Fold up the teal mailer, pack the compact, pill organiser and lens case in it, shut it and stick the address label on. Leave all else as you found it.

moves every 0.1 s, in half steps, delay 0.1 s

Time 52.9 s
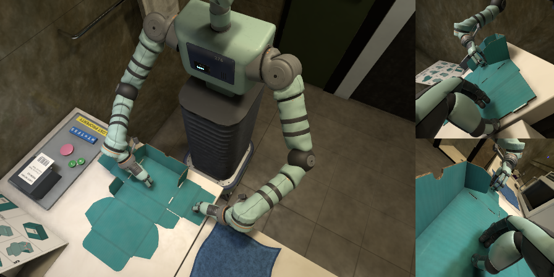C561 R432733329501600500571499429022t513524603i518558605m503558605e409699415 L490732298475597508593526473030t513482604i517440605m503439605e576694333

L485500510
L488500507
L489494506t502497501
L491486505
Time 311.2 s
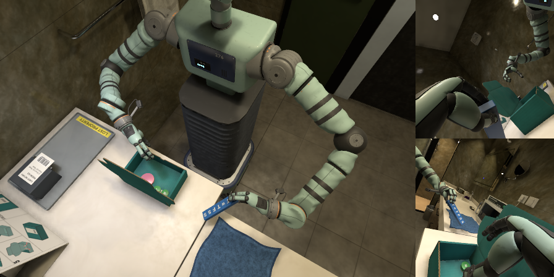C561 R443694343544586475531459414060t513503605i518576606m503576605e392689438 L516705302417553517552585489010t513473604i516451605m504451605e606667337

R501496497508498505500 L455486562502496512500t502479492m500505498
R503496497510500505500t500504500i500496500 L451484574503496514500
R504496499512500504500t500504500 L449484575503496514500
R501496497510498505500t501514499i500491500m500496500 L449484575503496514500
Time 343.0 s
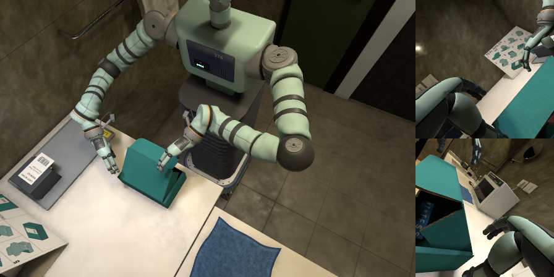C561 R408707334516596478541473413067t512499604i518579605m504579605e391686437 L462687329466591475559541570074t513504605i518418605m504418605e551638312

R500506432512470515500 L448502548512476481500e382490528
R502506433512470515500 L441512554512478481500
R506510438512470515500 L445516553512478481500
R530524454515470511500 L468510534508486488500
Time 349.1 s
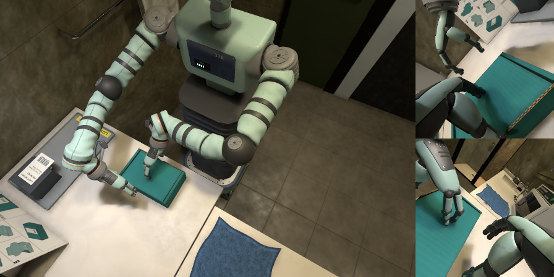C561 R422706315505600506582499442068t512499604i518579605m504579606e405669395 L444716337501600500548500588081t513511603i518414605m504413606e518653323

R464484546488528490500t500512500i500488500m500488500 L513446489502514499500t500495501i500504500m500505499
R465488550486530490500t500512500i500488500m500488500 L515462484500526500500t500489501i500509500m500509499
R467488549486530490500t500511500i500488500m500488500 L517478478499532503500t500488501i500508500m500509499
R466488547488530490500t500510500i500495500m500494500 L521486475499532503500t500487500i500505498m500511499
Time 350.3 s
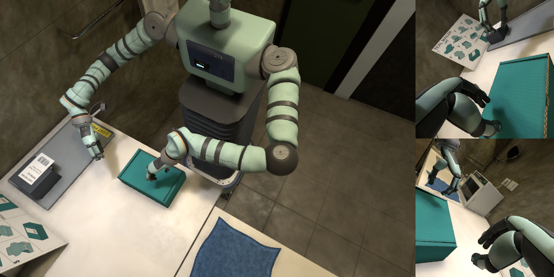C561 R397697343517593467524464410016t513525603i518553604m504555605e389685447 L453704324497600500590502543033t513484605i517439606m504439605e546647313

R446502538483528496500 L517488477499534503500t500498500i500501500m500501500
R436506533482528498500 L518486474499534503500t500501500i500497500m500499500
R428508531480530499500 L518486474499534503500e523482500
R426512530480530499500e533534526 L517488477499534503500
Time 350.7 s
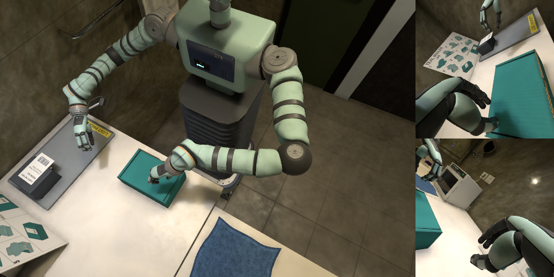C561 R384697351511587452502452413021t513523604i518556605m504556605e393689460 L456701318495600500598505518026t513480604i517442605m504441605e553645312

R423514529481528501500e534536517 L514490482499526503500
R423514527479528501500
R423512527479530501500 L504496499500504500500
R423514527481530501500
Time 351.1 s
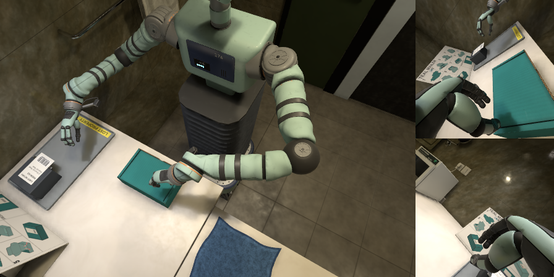C561 R366700357500578438484439423021t513522604i518556605m504556605e400696465 L458700314493600500600507500031t513482604i517439605m504439605e556643312

R423512527479530501500
R423512527479530501500
R443510519485522501500
R475504507494510500500
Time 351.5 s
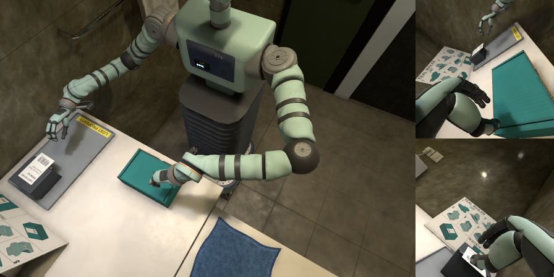C561 R348703363484568428468428439021t513522604i518556605m504557605e405701465 L458700314494600500600506499031t513482604i517439605m504439605e556643312

hold
hold
R504496500
hold
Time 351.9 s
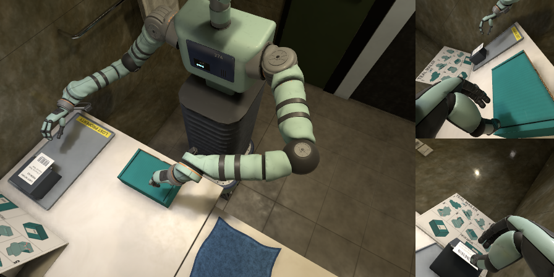C561 R344704363481566427465426442021t513522604i518556605m504557605e406702464 L458700314494600500600506499031t513482604i517439605m504439605e556643312

hold
L501498502
hold
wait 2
R488520481486500509500e528530444 L503496503
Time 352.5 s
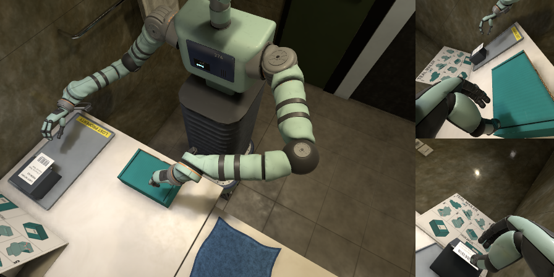C561 R344704363481566427465426442021t513522604i518556605m504556605e406702464 L458700314494600500600506499031t513482604i517439605m504439605e556643312

R475544462472500517500
R473550452470502518500 L502498499
R476544447476502516500
R474528443486500509500
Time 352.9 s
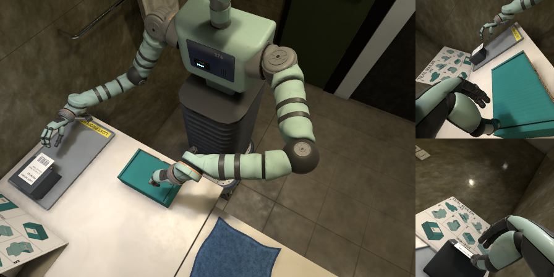C561 R339711357476552418473415455021t513522604i518556605m504557605e414709445 L458700314494600500600506499031t513482604i517439605m504439605e556643312

R476512447
R485502472500502500500
R495496493
hold
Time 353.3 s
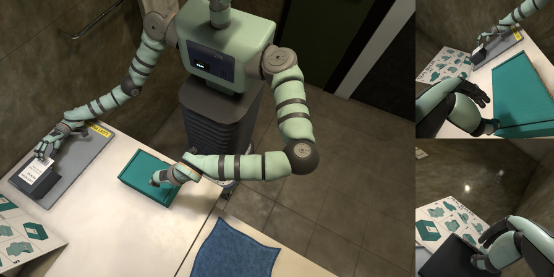C561 R334716346474545415476411460021t513522604i518556605m504557605e411704429 L458700314494600500600506499031t513482604i517439605m504439605e556643312

Rt500503500i500497500m500498500
Rt500506500i500495500m500496500
R503496501i500494500m500495500
Rt500505500i500494500m500495500
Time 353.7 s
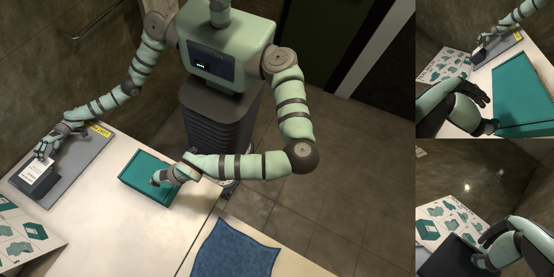C561 R334716346473545415476411460017t513525605i518554606m504555605e411704428 L458700314494600500600506499031t513482604i517439605m504439605e556643312

Rt500504500i500494500m500495500
Rt500504500i500494500m500495500
Rt500504500i500494500m500495500
Rt500505500i500495500m500495500
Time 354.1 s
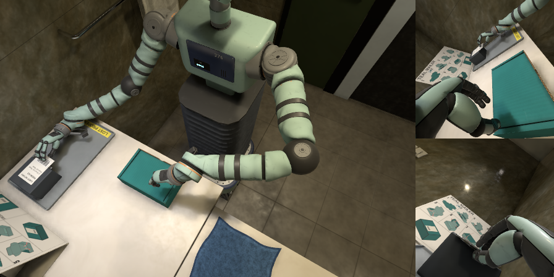C561 R334716346473546415476411460005t513530605i518547606m504549605e411704429 L458700314494600500600506499031t513482604i517439605m504439605e556643312

Rt500505500m500495500
Rt500503500i500496499m500499500
R502494499t501511495i499490496m500496497
R503474501t502521490i498485493m500493495
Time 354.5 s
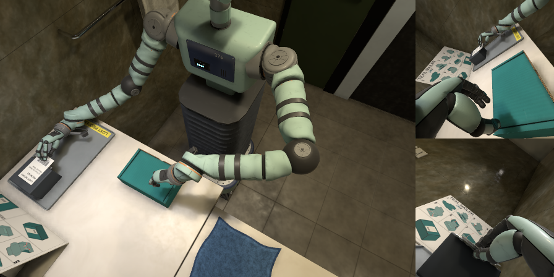C561 R334716346473545415476411460000t513532605i518544606m504546606e411704429 L458700314494600500600506499031t513482604i517439605m504439605e556643312

R501450504504500499500t503526486i498481490m500491494
R503436507511500494500t503524488i497482491m500493497
R507432512517500489500m501493497
R509432514523500487500e438464585
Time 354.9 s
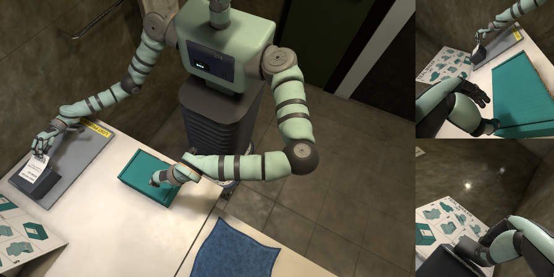C561 R334707346474550417474414457000t513535604i518542605m503544604e409704434 L458700314494600500600506499031t513482604i517439605m504439605e556643312

R511432513524498484500
R513434512525498482500
R511440511525500482500
R507460508515500490500
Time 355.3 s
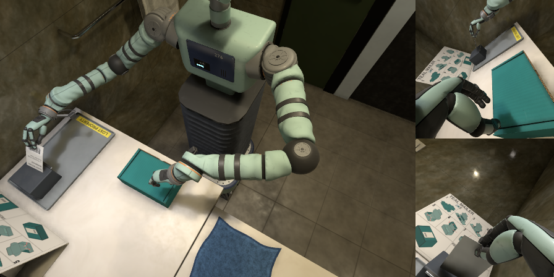C561 R336694349481567428465427441000t513535604i518542605m505544605e394692453 L458700314494600500600506499031t513482604i517439605m504439605e556643312

hold
hold
hold
R548494497503502497500
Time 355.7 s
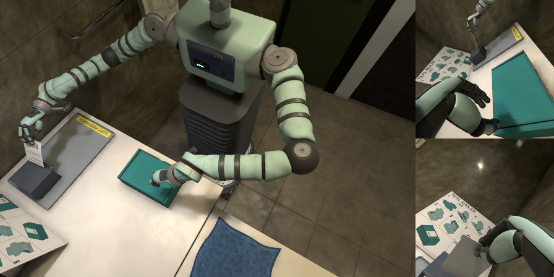C561 R336689350484572433462433436000t513535604i518542605m505544605e390687455 L458700314494600500600506499031t513482604i517439605m504439605e556643312

R595490490508504493500
R609488489509506495500e542556486
R609488489509506495500e546556476
R607488489510506492500t505523488m499492496
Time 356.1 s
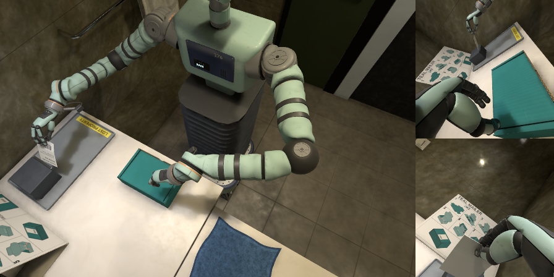C561 R352689349485576437458437434000t513535604i518542605m505544605e396694455 L458700314494600500600506499031t513482604i517439605m504439605e556643312

R605490488510506492500
R605490488508506493500
R607488489508504493500
R607490489508504493500
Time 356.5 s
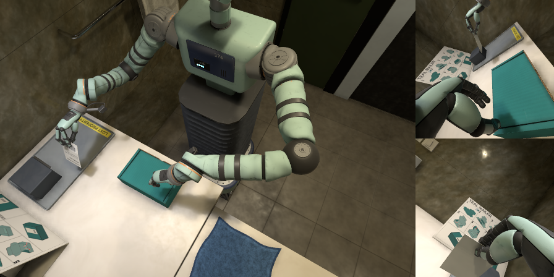C561 R376687346486581443452444433000t513535604i518542605m503544605e405703449 L458700314494600500600506499031t513482604i517439605m504439605e556643312

R605492490511504494500
R605492488509504495500
R602494487 L499498503
R591502487497500503500 L489502504500504500500
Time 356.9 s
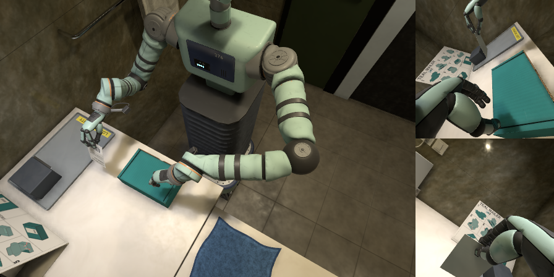C561 R399686344488585449447451431000t513535604i518542605m503544605e416709438 L458700314494600500600506499031t513482604i517439605m504439605e556643312

R580512487488498509500 L475504507499510498500
R572518486478496515500 L469506509499512498500
R567524485473494519500e519516540 L469506508497512499500
R565526484471494520500e517512539 L469506508497510499500
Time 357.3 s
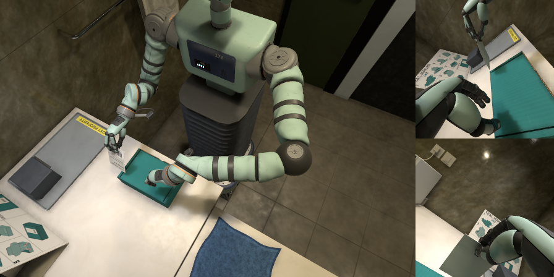C561 R418688340482579441451441436000t513535604i518542605m503544605e426714438 L454701315495600501600505493031t513482604i517439605m504439605e551645312

R565524484469494520500e524512534 L469504508499510498500
R565526484470492522500 L471504507499512498500
R563528485472492521500 L471506509499512498500
R555530488475494518500 L469506509499512498500
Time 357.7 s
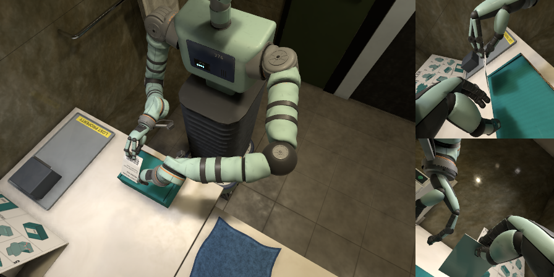C561 R432694336475560424464422449000t513535604i518542605m503544605e432717445 L447703316497600500599503484031t513482604i517439605m504439605e543648313

R545536494480496514500e527506515 L469506508499510498500
R531546508 L471506507499510498500
R518552519497498503500 L469506509497512499500
R511550524 L469506509497512499500
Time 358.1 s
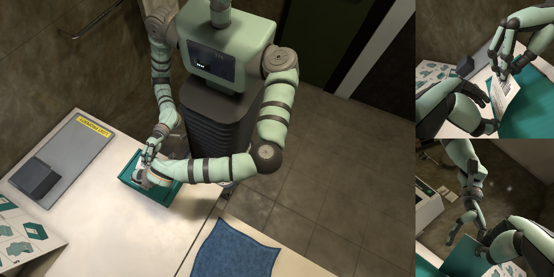C561 R442703334472547416474412460000t513535604i518542605m503544605e439719450 L440705317499600501597502476031t513482604i517439605m504439605e534650315

R508544521i497481490 L473508508499510498500
R507524512 L485524506499506498500
L494538502
R501498502 L500542500
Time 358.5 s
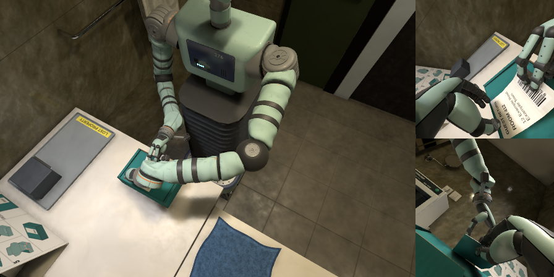C561 R444712338472546416475412460000t513535604i518542605m503544605e441719455 L434709319500600500595500468031t513482604i517439605m504439605e527654318

L503540503
L510524515
L519510527
L521510533e518494491
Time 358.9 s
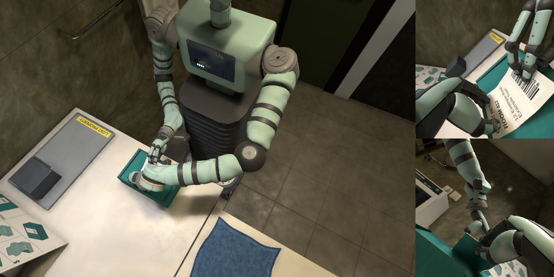C561 R444712338472546416475412460000t513535604i518542605m503543604e441719455 L434716320500600500595500468030t512482604i517440605m504440605e527658319

L519508533m499499501
L513508523i501500501
Lt504501501
Lt506501501m500499501
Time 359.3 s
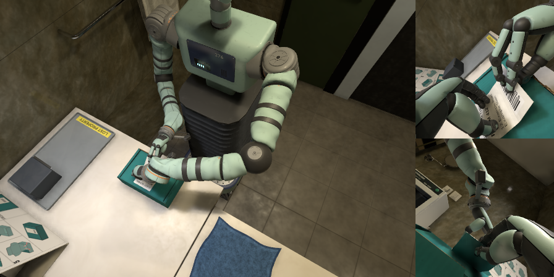C561 R444712338472546416475412460000t513535604i518542605m503543604e441719455 L437716325499600499595500469029t509481604i517439605m503440605e530656318

hold
Rt503518492i498485493m501495497 Lt507501501
Rt501506498i499495498m500498499 L505512507t507501501i502500500
Rt500499500i501500500m500501500 L505516507t508501501
